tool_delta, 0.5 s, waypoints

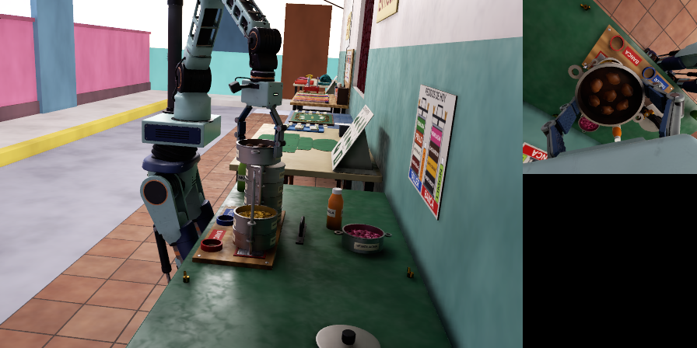R 7 260 1272, 0 100 1, -74 -1 68, 121. Base. Camera 548, 1 25 97, 100 -5 0

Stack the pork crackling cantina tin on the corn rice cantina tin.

R499500563500500500491 B500500500
